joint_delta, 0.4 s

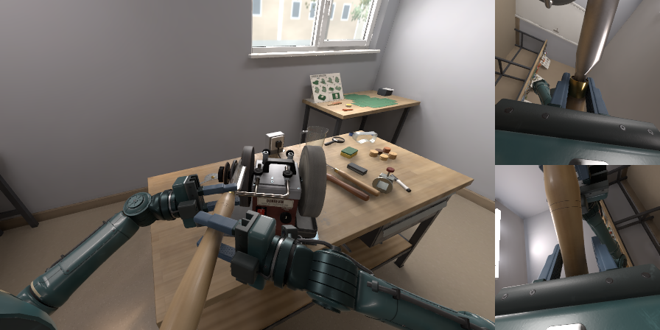R joints 51 23 -75 123 31 -21 123, 325 165 349, 15 99 -4, -12 -2 -99, 46. L joints 6 43 -9 110 132 -48 26, 448 156 332, 36 -92 14, 15 20 97, 26. Torso joints 489. Base. Head 16 32. Camera 115 25 638, 81 24 -54, 28 -96 0

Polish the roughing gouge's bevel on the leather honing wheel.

R493503490495504512493500 L529562468510455498549474 B500500500
